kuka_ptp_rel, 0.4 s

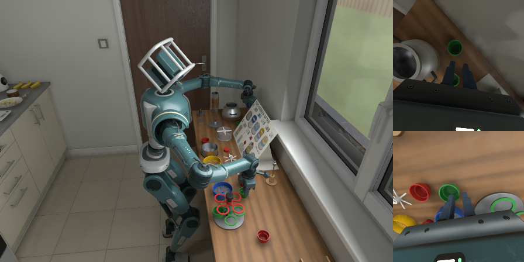R joints 71 72 -89 106 -95 72 -146, 404 -341 64, -1 12 -99, 0 -99 -12, 19. L joints 84 43 -89 60 -110 80 -129, 619 411 139, 18 26 -95, 54 -83 -12, 19. Torso joints 412. Base. Camera 80 -1322 1057, 7 85 -53, 99 -10 -3

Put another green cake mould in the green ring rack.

R: PTP_REL {A1 -0.02, A2 0.01, A3 0.00, A4 -0.05, A5 0.02, A6 -0.03, A7 -0.06}
L: PTP_REL {A1 -5.67, A2 -3.87, A3 -1.07, A4 -9.52, A5 -1.78, A6 -9.84, A7 -4.80}
